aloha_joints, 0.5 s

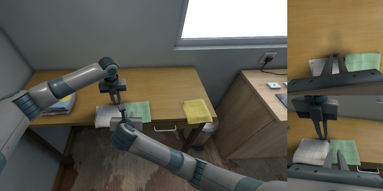R joints 22 3 -62 118 -24 -100 -122, 537 52 881, 77 0 -64, -3 -100 -4, 18. L joints 63 26 -73 89 64 -93 64, 639 124 855, 3 0 -100, 8 -100 0, 19. Torso joints 766. Base. Head -3 49. Camera 132 -3 1489, 66 -3 -75, -5 -100 0
[1.091, 0.449, -1.271, 1.561, 1.109, -1.621, 1.112, 0.15, 0.378, 0.047, -1.087, 2.054, -0.423, -1.752, -2.135, 0.14, 0.766, 0.000, 0.000, 0.000, -0.050, 0.851]

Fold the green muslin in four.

[1.086, 0.452, -1.269, 1.559, 1.100, -1.613, 1.120, 0.15, 0.370, -0.065, -0.842, 2.079, -0.220, -1.891, -2.073, 0.16, 0.766, 0.000, 0.000, 0.000, -0.051, 0.851]
